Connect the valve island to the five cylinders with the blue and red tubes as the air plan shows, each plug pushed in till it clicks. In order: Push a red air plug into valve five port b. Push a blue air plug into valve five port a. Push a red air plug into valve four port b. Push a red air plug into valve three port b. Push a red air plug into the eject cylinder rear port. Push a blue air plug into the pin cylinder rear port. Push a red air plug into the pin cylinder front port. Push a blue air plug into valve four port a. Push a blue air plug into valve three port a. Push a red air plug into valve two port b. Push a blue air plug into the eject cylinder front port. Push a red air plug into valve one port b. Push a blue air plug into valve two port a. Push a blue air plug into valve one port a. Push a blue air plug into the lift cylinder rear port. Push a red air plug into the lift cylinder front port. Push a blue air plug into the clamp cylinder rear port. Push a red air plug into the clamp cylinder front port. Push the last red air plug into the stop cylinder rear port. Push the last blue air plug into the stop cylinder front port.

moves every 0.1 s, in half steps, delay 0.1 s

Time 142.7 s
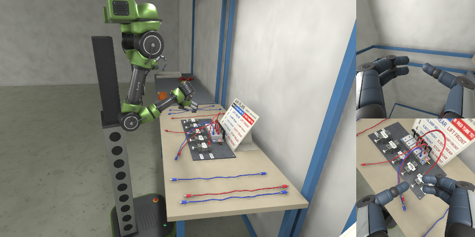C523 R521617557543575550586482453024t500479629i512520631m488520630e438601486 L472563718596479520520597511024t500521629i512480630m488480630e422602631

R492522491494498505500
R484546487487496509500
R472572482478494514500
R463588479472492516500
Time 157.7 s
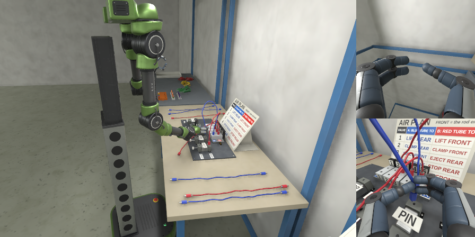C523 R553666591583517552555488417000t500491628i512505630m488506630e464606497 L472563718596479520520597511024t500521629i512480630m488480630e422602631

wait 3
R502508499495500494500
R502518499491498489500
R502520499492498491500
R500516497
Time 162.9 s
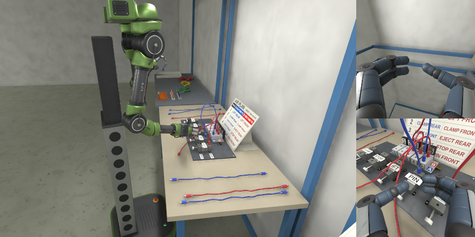C523 R531664576564547561572491431023t500479629i512520631m488520631e444602482 L472563718596479520520597511024t500521629i512480630m488480630e422602631

R448470461469492529500
R452474462467492529500
R453484464467494529500
R454494465465496527500
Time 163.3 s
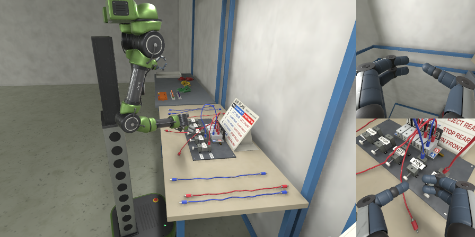C523 R521660569550568553577493437023t500479629i512520631m488520631e438600479 L472563718596479520520597511024t500521629i512480630m488480630e422602631

R457506468465496527500
R462514472465496527500
R465526475465496527500
R469534476465496527500
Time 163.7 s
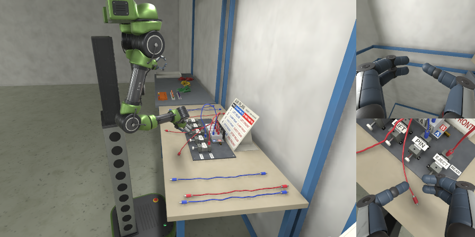C523 R513660563536585538580493440023t500479629i512520631m488520631e440600478 L472563718596479520520597511024t500521629i512480630m488480630e422602631

R473542481465496527500
R477546483465498527500
R481550484465498527500
R484552487465498527500
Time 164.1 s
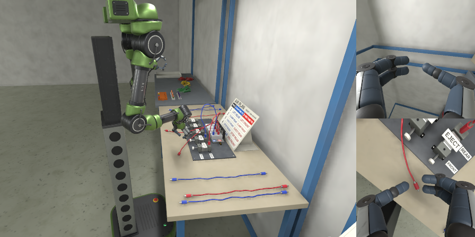C523 R507668559520596519582494444023t500479629i512520631m488520631e447603481 L472563718596479520520597511024t500521629i512480630m488480630e422602631

R489550491468498525500
R493546495473498521500
R496536495479498518500
R496524495485498513500
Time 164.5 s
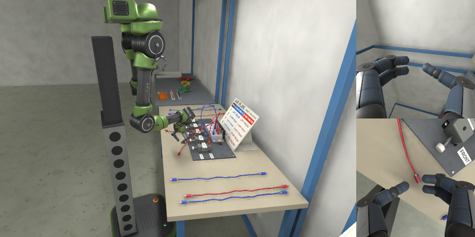C523 R505677557505600499584495446023t500479629i512520631m488520631e456605488 L472563718596479520519598511024t500521629i512480630m488480630e422602631

R497512497
R497504497497500503500
hold
hold
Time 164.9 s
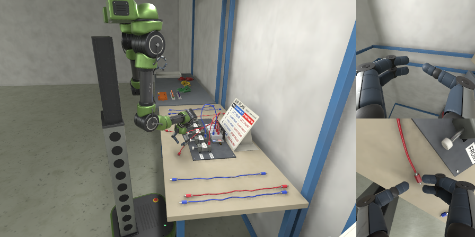C523 R504681557499600492584497446023t500479629i512520631m488520631e459606492 L472563718596479520520598511024t500521629i512480630m488480630e422602631

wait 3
R500500497
R502500499
hold
R499500498
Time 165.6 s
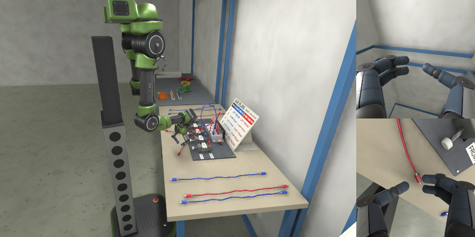C523 R504681557499600492584497446023t500479629i512520631m488520631e460606492 L472563718596479520520597511024t500521629i512480630m488480630e422602631

hold
hold
R497524497497506500500t500499500i500501500m500501500
R497548497496514501500
R499566498496518501500
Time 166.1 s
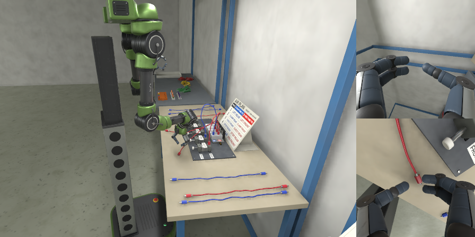C523 R504683557499600491583496445024t500479629i512520631m488520631e460606492 L472563718596479520520597511024t500521629i512480630m488480630e422602631

R500568497496518501500
R500560497497512500500
R499550496t500504500i500496500m500496500
R497534497500502500500t500505500i500495500m500495500
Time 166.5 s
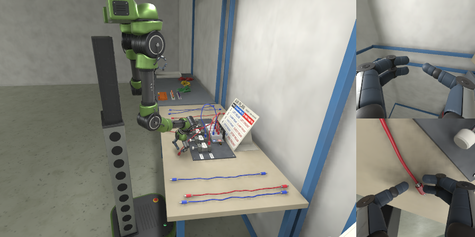C523 R504695557497599489578495437025t500479629i512521631m488520631e463606495 L472563718596479520519598511024t500521629i512480630m488480630e422602631

R497520497t500505500i500495500m500495500
Rt500505500i500495500m500495500
Rt500504501i500495500m500495500
Rt500503501i500495500m500495500
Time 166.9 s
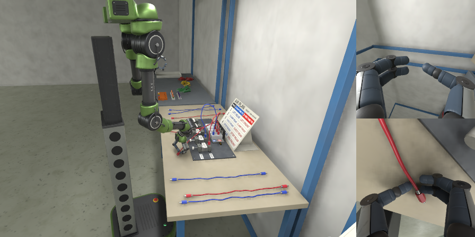C523 R504698557497599489577496437012t500486628i512514630m488514631e464606496 L472563718596479520520597511024t500521629i512480630m488480630e422602631

Rt500503501i500495500m500495500
Rt500503501i500495500m500495500
Rt500503502i500495501m500500499
Rt500503501i500495500
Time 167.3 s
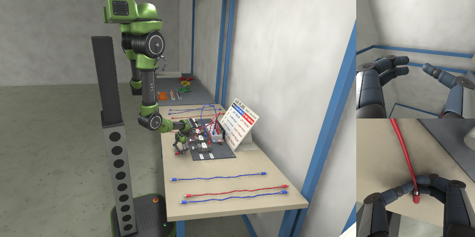C523 R504698557497599489577496437003t500489628i512509630m488510631e464606496 L472563718596479520520597511024t500521629i512480630m488480630e422602631

R499502496t500499501i500495500m500501499
R499494496i500494500
R499480496t500501500i500498499m500498499
R499458496t500505497i500497497m500496498
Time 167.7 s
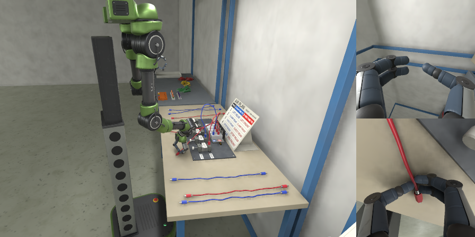C523 R504697557497599489577496437004t500488630i512506632m488512631e464606496 L472563718596479520520597511024t500521629i512480630m488480630e422602631

R499444498t500508496i500496496m500495498
R497454497t500505497i500497497m500497499
Rt500503498i500498498
hold
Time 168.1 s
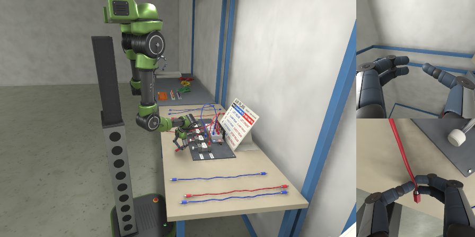C523 R504689557497599489577495437002t500490629i512507631m488510630e461606494 L472563718596479520520597511024t500521629i512480630m488480630e422602631

hold
hold
R500490497509500495500
R500482494519500489500t500505498i500496498m500497499
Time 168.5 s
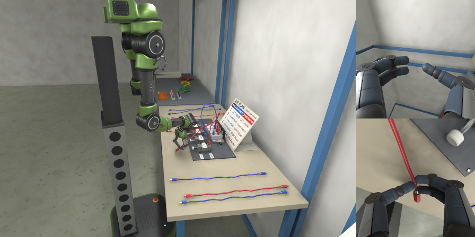C523 R504689557497599489577495437002t500490629i512507631m488510630e461606494 L472563718596479520520597511024t500521629i512480630m488480630e422602631

R501472492530502482500t500506496i500495497m500496498
R502466493536502480500i500494497
R505464493539502477500
R506464495537502476500
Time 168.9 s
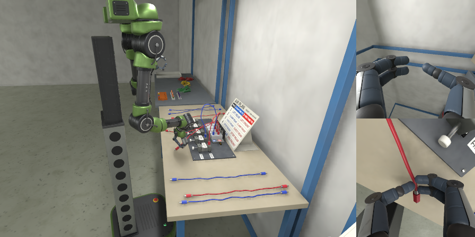C523 R505684557507600507577499436001t500490629i512507630m488510630e453605487 L472562718596479520520597511024t500521629i512480630m488480630e422602631

R506464495537502476500
R507462496539502475500
R508462501539504475500
R510460502537504473500t500507496m500496498
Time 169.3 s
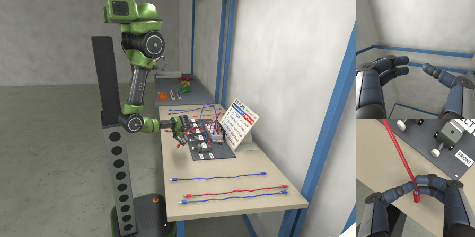C523 R507677557522593530576503435001t500490629i512507630m488510630e442601481 L472563718596479520520597511024t500521629i512480630m488480630e422602631

R508460506535504473500
R509460511535504473500
R510460515535504473500
R511458519536504471500
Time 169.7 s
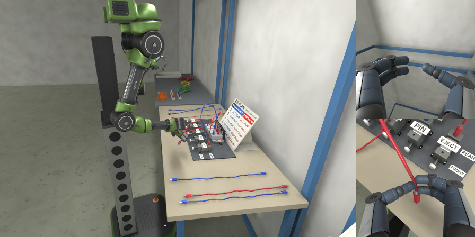C523 R509670559537580548575505434001t500490629i512507630m488510630e433598478 L472562718596479520520597511024t500521629i512480630m488480630e422602631

R515458524536506471500
R516460528536506471500
R520460536535506470500t500505497i500495498m500497499
R523462539534506468500t500504498i500496498m500498499
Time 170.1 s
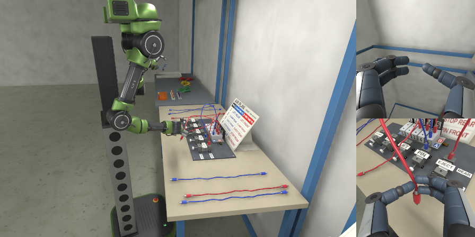C523 R512662564551560562574506433001t500490629i512507630m488510630e429596476 L472563718596479520520597511024t500521629i512480630m488480630e422602631

R528466545532506470500t500505498m500497499
R533474551531508468500t500505497
R545490559528510468500t500506496i500495497m500496498
R555512561524512469500
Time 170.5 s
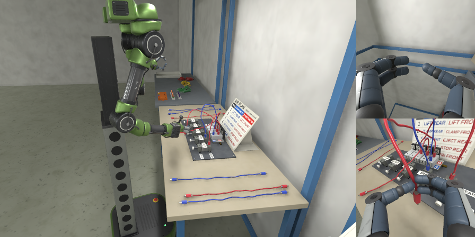C523 R517655573563536569572505431001t500490629i512507630m488510630e434597473 L472562718596479520520597511024t500521629i512480630m488480630e422602631

R562530560516514470500
R565540557511516472500
R557540548506516476500
R547536539503514482500t500508496i500494497m500495498
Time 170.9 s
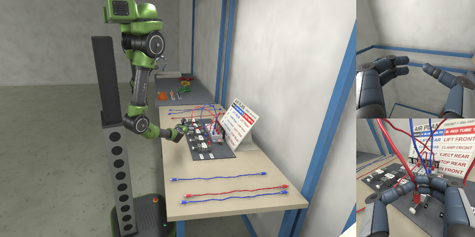C523 R529660584574516565566500425001t500490629i512507630m488510630e449603480 L472563718596479520519598511024t500521629i512480630m488480630e422602631

R533526527501510489500t500509495i500493496m500494497
R523518517501506492500t500506497i500495498m500496498
R515510508500504494500
R508506503
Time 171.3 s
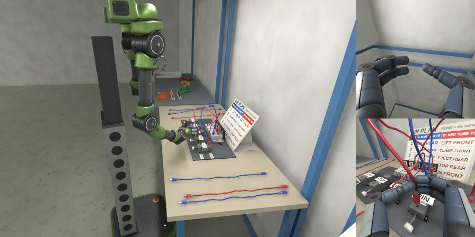C523 R535665589579510561561496421001t500491629i512507630m488510630e458606489 L472563718596479520519598511024t500521629i512480630m488480630e422602631

hold
hold
Rt500504498i500496498m500498499
R497498497t500503498
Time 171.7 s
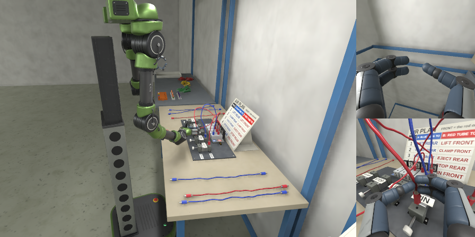C523 R536666590579509560561495421001t500491629i512507630m488510630e459606490 L472563718596479520520597511024t500521629i512480630m488480630e422602631

hold
Rt500504497
Rt500505497m500497498
Ri500495498m500496498
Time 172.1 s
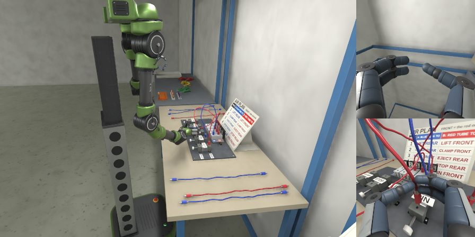C523 R536665590579509560561495421001t500490629i512507630m488510630e459606490 L472563718596479520520597511024t500521629i512480630m488480630e422602631

R499506498506500498500t500506497
R499516498515502495500t500506496i500495497
R499520498516502494500t500507496
R500516497
